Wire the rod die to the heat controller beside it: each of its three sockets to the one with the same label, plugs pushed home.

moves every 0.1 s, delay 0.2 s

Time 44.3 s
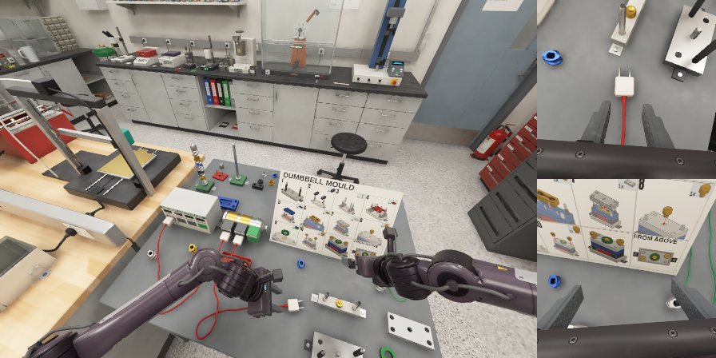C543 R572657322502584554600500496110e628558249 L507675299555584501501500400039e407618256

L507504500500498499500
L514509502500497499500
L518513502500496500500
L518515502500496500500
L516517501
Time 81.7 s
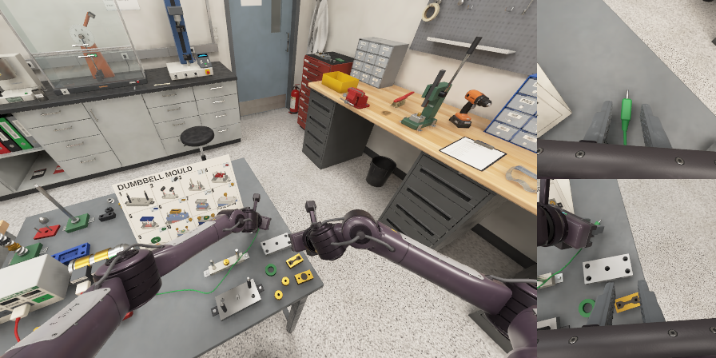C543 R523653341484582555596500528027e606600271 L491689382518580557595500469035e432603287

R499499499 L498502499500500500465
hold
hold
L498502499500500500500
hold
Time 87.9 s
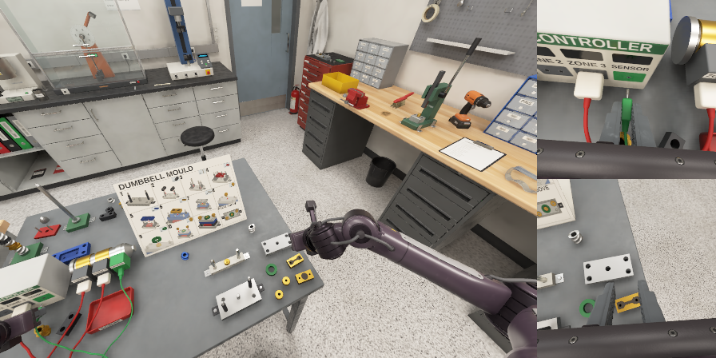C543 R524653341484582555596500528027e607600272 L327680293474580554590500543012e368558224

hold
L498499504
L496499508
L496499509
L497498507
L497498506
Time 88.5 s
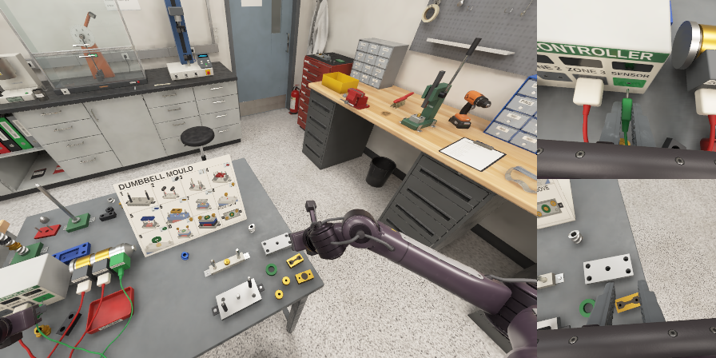C543 R524653341484582555596500528027e607600272 L325680295474580554590500543012e368560224

L498499507
L496498509
L495498511
L494498513
L493499514
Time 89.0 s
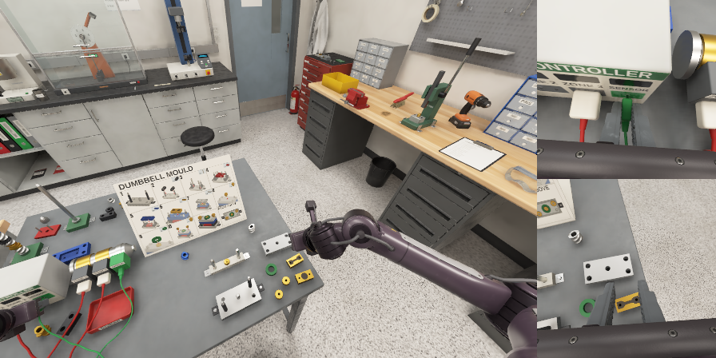C543 R524653341484582555596500528027e607600272 L323680299475580554590500543012e367562225

L493499513
L493499512
L495499507
L497499503
L499499500
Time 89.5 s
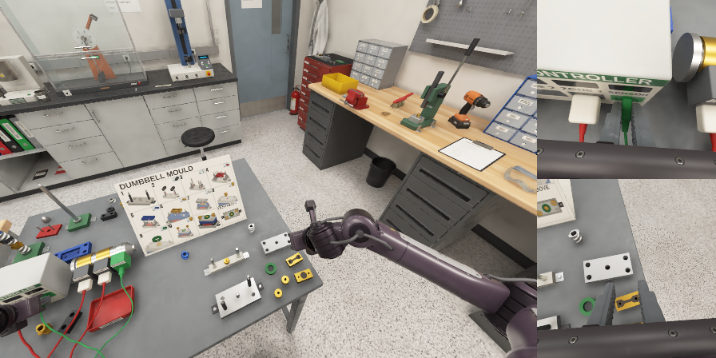C543 R523653342484582555596500528027e606600273 L322680301475581553591500542012e367564227

L501499498
L502499498
hold
hold
hold
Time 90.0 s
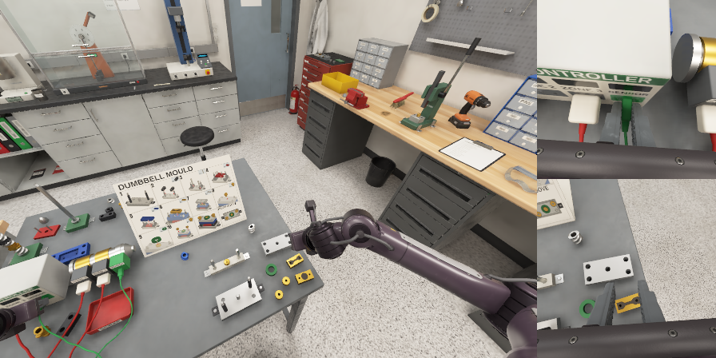C543 R524653341484582555596500528027e607600272 L323680299474580554590500543012e368563225

hold
hold
L501498498500500500516
hold
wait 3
L501499499
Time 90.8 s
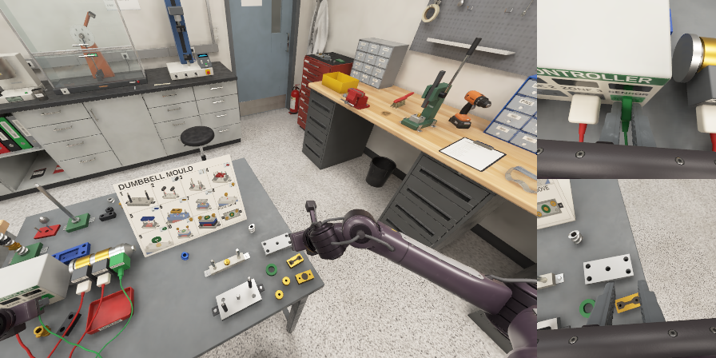C543 R524653341484582555596500528027e607600271 L323680299474580554590500543026e368562224

L502495497
L505487493
L507477486
L511468480
L516463477
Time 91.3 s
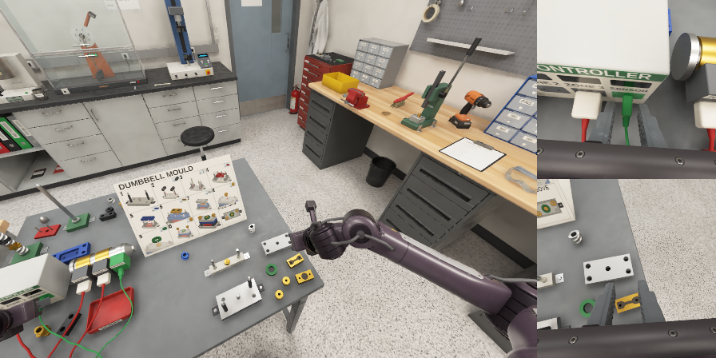C543 R524653341484582555596500528027e607600271 L325676297474580554590500543028e368556223

L522464475
L526467475500500499500e511458490
L529469475499500499500e513461491
L529470476
L526472476
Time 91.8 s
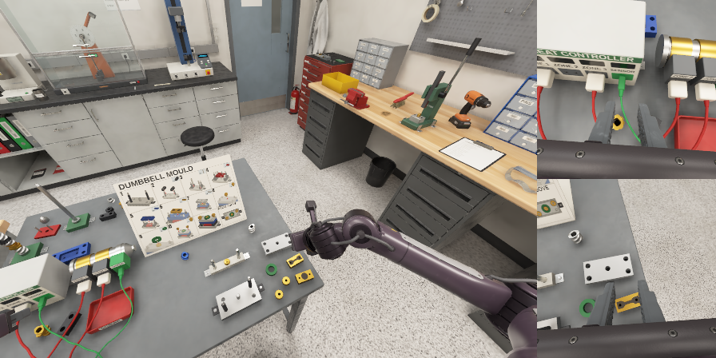C543 R524653341484582555596500528027e607600272 L333659286474580554590500543028e371535220

L521475481
L514481487
L508489492
hold
hold
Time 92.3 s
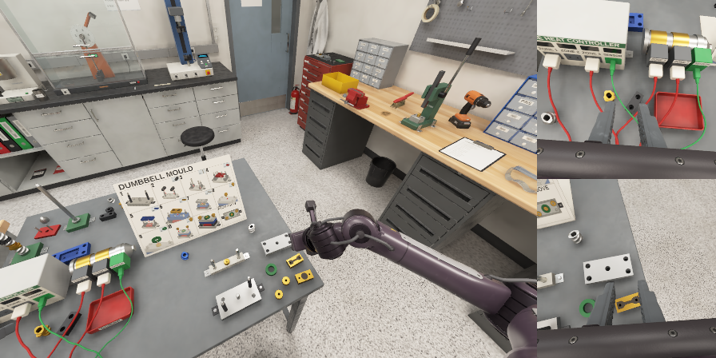C543 R524653341484582555596500528027e607600272 L346645275474581553590500543028e379517218

hold
hold
hold
hold
hold
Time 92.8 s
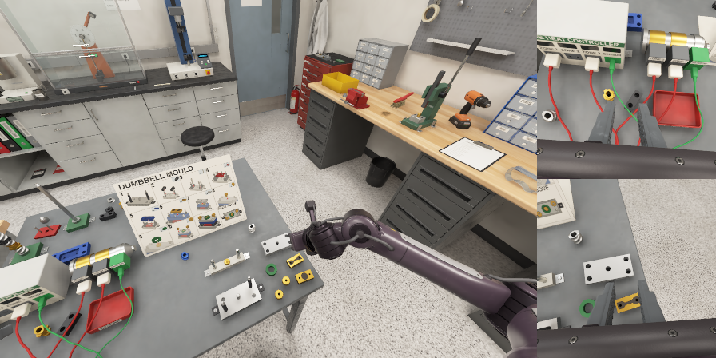C543 R524653341484582555596500528027e607600272 L346645274475581553590500543028e380517218

hold
L501499499
hold
hold
hold
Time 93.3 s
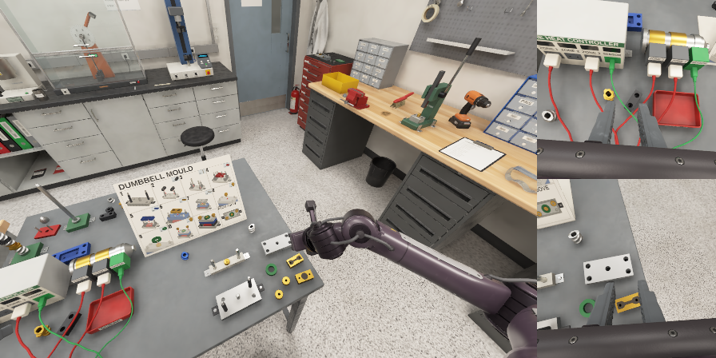C543 R524653341484582555596500528027e607600272 L346645274475581553590500543028e380517218

done
